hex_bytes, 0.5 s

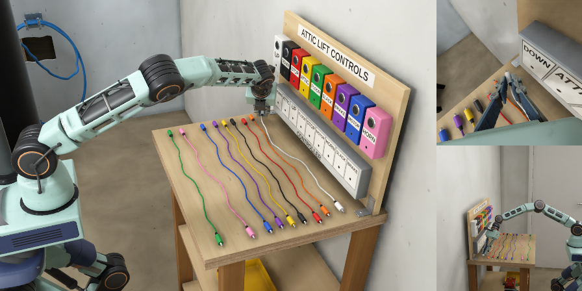R 153 782 1394, 11 78 61, 99 0 -17, 13. Base. Camera 823, 0 55 83, 100 0 0

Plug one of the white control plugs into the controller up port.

88A6D232D5827F5B37FFF800800800
